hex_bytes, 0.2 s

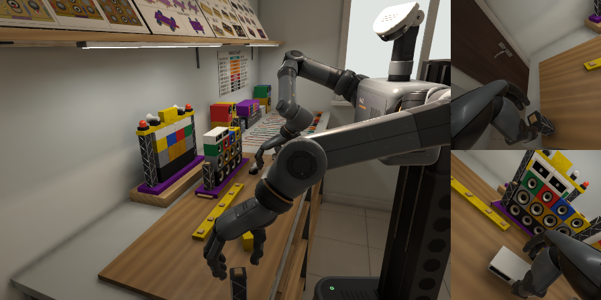R 157 434 996, 0 100 0, -94 0 34, 63, tips 17 7 124, 27 86 125, 6 86 125, -16 86 121. L 6 361 409, 0 100 0, 100 0 7, 43, tips 17 -16 124, 26 -76 124, 6 -76 125, -15 -77 121. Base. Camera 508, -2 34 94, 100 5 0

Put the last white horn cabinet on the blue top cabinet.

8038018828008008005638008008008008008008008008008008008008008008008008008008D0800800800800800800800800800800800800800800800
